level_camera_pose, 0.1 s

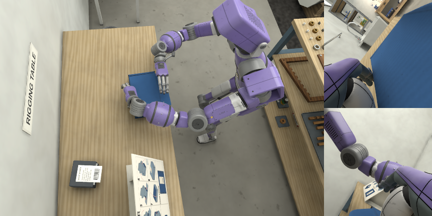R 89 1139 607, 11 72 -68, 3 -69 -72, 96, tips 20 -11 122, 21 105 124, 4 106 125, -12 107 121. L -115 1198 574, -33 93 15, 15 21 -97, 93, tips 15 8 124, 20 -101 126, 4 -101 125, -13 -102 121. Base. Camera 2108, 6 92 39, 100 -6 0
R522785402511572432503431428096t500500500i500500500m500500500r500500500 L471800394467593515515521403093t500500500i500500500m500500500r500500500 B500500500

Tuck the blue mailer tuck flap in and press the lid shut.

R526777401521578441497440420096t493501501i500501500 L471800394467593515514521403094t501500500i501500500m500501501
